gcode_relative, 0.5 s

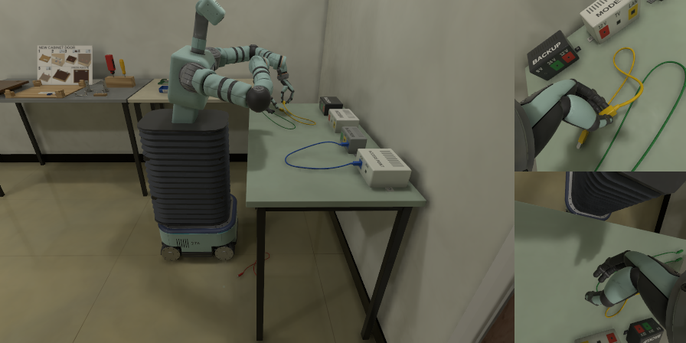R 430 -137 923, 66 -35 -66, -40 59 -71, 27, tips 12 20 105, 20 59 105, 6 59 105. L 506 120 884, -36 -26 -90, -93 -3 38, 8, tips 13 -29 104, 20 -49 105, 5 -49 105. Base. Camera 327 -1455 1343, 2 87 -50, 100 -2 0

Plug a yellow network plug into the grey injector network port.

T1 G91 G1 X-4.8 Y106.3 Z-8.3 A-8.3 B-10.8 C28.4 S26.8
T2 G91 G1 X-16.3 Y-100.2 Z7.3 A-0.2 B6.7 C-26.2 S0.0
T2 M100 (thumb) -1.5 4.8 2.1
T2 M100 (index) 0.3 -2.2 1.1
T2 M100 (middle) 0.2 -2.2 1.6
